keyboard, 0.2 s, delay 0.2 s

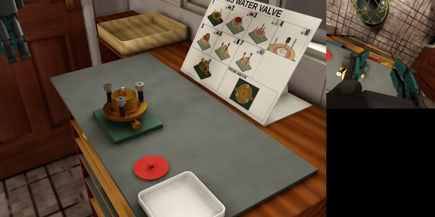R -374 282 735, 0 100 0, -61 0 79, 67. Camera 1405, -2 53 85, 100 5 0

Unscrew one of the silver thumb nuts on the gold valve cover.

> d52 f5 s6 e19 x38
